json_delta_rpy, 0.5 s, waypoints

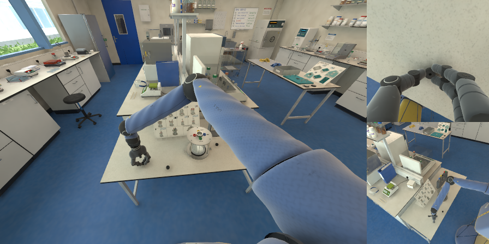R 668 233 825, 0 0 -100, 49 -87 0, 11, tips 0 -16 175, 15 18 178, -15 18 177. Base. Camera 143 -11 1638, 76 -9 -65, -12 -99 0

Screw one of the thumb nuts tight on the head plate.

{"arm": {"position": {"x": 10.2, "y": -27.6, "z": 86.7}, "grip": 0.00, "thumb": {"thumb_x": 0.0, "thumb_y": 13.9, "thumb_z": -5.9}, "index": {"index_x": 0.0, "index_y": -13.1, "index_z": -5.0}, "middle": {"middle_x": 0.0, "middle_y": -13.0, "middle_z": -5.0}}}
